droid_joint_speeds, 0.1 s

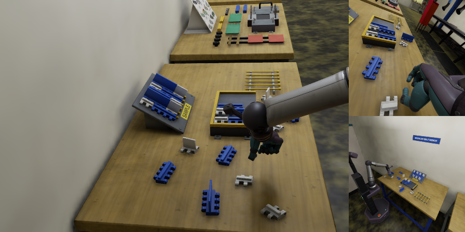R joints -53 29 -55 102 -14 70 130, 468 -49 74, 21 -9 -97, -50 -86 -2, 7, tips 18 31 107, 18 63 108, 6 43 74, -10 40 66, -22 39 59. Torso joints 530. Base. Camera 471 1023 766, 20 -87 -45, -98 -18 -8

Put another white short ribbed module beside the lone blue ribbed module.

[-0.38, 0.10, 0.10, -0.14, 0.27, 0.46, 0.53, 0.92, 0.000, 0.000, 0.000, 0.000, 0.000, 0.000, 0.000, 0.000, 0.000, 0.000, 0.000, 0.000, 0.000, 0.000, 0.000, 0.000, 0.000, 0.000, 0.00]
